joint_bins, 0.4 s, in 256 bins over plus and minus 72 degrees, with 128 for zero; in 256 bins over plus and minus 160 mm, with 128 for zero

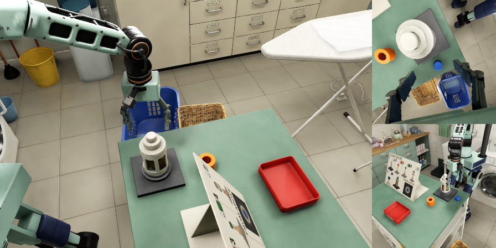R joints -41 28 -7 95 4 58 121, 446 298 995, 0 1 -100, -100 -2 0, 100. Torso joints 354. Camera 588 -320 1652, -3 69 -73, 100 2 -2

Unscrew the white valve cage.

131 118 120 127 130 139 145 186 128
